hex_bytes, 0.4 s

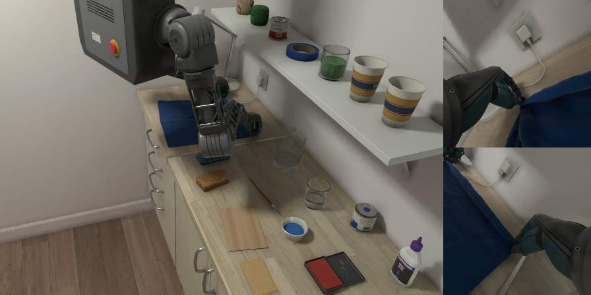R 186 933 1458, 24 96 12, 66 -25 71, 0, tips 16 42 126, 21 54 127, 4 48 126, -12 47 122. L 59 936 1794, 22 94 25, -72 33 -61, 0, tips 18 -47 123, 21 -63 125, 4 -51 125, -13 -53 121. Base. Camera 958, 3 57 82, 100 -6 0

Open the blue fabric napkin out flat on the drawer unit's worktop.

800800800800800800FFF800800800800800800800800800800800800800800800800800800FFF800800800800800800800800800800800800800800800
